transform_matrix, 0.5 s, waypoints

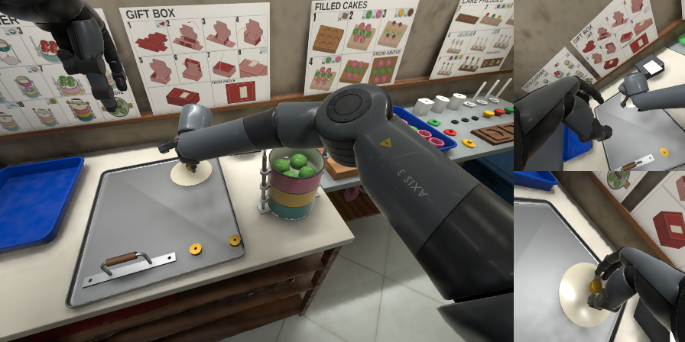R 681 142 47, 0 0 -100, 88 47 0, 42, tips 17 18 124, 26 76 125, 6 76 125, -13 40 67. L 468 163 378, 0 0 -100, -97 -23 0, 31, tips 17 -14 123, 26 -78 125, 6 -44 75, -13 -40 66. Base. Head -7 43. Camera 132 -10 512, 72 -9 -69, -12 -99 0
right matrix: -0.474 0.880 -0.002 0.681 0.880 0.474 0.001 0.142 0.002 -0.002 -1.000 0.047; gripper: 0.042; thumb: 0.017 0.018 0.124; index: 0.026 0.076 0.125; middle: 0.006 0.076 0.125; ring: -0.013 0.040 0.067
left matrix: 0.231 -0.973 0.004 0.468 -0.973 -0.231 0.003 0.163 -0.002 -0.005 -1.000 0.378; gripper: 0.031; thumb: 0.017 -0.014 0.123; index: 0.026 -0.078 0.125; middle: 0.006 -0.044 0.075; ring: -0.013 -0.040 0.066
base: 0.000 0.000 0.000
head: -0.122 0.759

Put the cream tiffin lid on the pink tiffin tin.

right matrix: -0.474 0.881 -0.001 0.681 0.881 0.474 0.001 0.141 0.001 0.000 -1.000 0.039; gripper: 0.041; thumb: 0.017 0.019 0.124; index: 0.026 0.074 0.125; middle: 0.006 0.075 0.125
left index: 0.026 -0.077 0.125
